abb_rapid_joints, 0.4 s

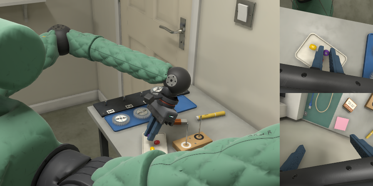R joints -10 120 20 102 120 -90 20, 645 -566 295, 0 0 -100, 0 100 0, 110. L joints 97 10 -94 108 118 -98 61, 507 -144 46, -36 28 -89, 62 79 0, 15. Torso joints 467. Camera -262 -528 689, 77 42 -49, 47 -88 -1
T_ROB_R: MoveAbsJ [-10.4,120.3,19.5,102.2,120.3,-90.1,20.3], vmax, fine, tool0;
T_ROB_R: g_MoveTo 110.0;
T_ROB_L: MoveAbsJ [96.9,10.1,-94.4,108.5,118.4,-98.2,60.6], vmax, fine, tool0;
T_ROB_L: g_MoveTo 14.9;
Set_torso [466.5];

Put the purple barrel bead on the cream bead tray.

T_ROB_L: MoveAbsJ [95.4,10.0,-95.6,108.6,116.6,-97.3,60.5], vmax, fine, tool0;
T_ROB_L: g_MoveTo 29.9;
